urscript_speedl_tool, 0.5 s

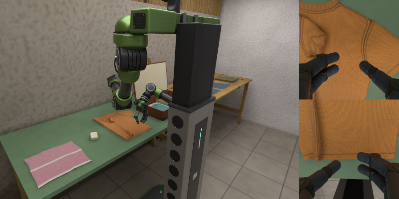R -54 584 1122, -10 99 -11, 67 15 73, 27, tips 0 -23 146, 12 22 147, -12 21 147. L -246 579 1363, -10 99 -11, 68 15 72, 34, tips 0 26 146, 12 -25 147, -12 -25 147. Base. Camera 665, 1 35 94, 100 -2 0

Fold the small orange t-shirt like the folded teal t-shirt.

speedl(in_tool([0.000, 0.015, -0.009, -0.05, 0.00, 0.00]), a=5) # right
rq_move(201) # right
set_thumb([0.000, 0.000, 0.000]) # right
set_index([0.000, 0.000, 0.000]) # right
set_middle([0.000, 0.000, 0.000]) # right
speedl(in_tool([0.000, 0.011, -0.007, -0.04, 0.00, 0.00]), a=5) # left
rq_move(187) # left
set_thumb([0.000, 0.000, 0.000]) # left
set_index([0.000, 0.000, 0.000]) # left
set_middle([0.000, 0.000, 0.000]) # left
set_base([0.000, 0.000, 0.000])
